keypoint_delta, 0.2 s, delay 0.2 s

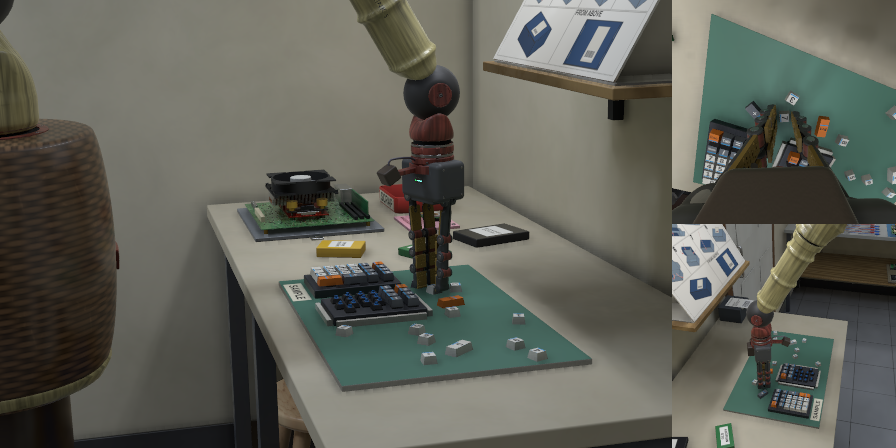R 135 449 1575, 0 100 0, 56 0 -83, 24. Base. Camera 483, -1 23 97, 100 3 0

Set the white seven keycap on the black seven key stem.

R500501500507499491494499509
